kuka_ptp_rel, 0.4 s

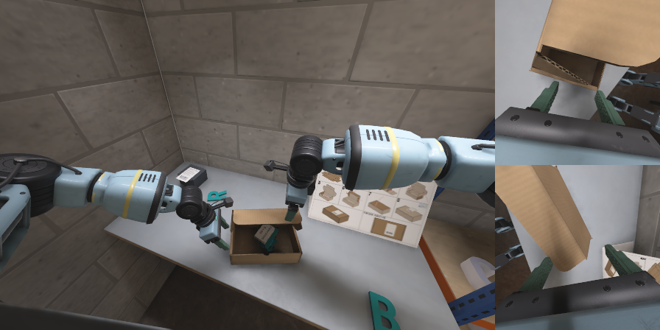R joints 108 26 -104 102 86 -75 -6, 468 -84 258, 22 2 -98, 97 -13 22, 100. L joints 98 41 -120 109 84 -38 -9, 413 124 116, 11 -39 -91, -97 -23 -2, 69. Torso joints 520. Base. Camera 95 10 660, 81 9 -58, 11 -99 0

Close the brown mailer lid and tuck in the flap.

R: PTP_REL {A1 -2.72, A2 -7.83, A3 2.14, A4 -12.73, A5 6.52, A6 -3.12, A7 -18.67}
R: GRIP(110.0)
L: PTP_REL {A1 -3.21, A2 -1.64, A3 0.78, A4 -4.52, A5 5.00, A6 0.70, A7 -10.21}
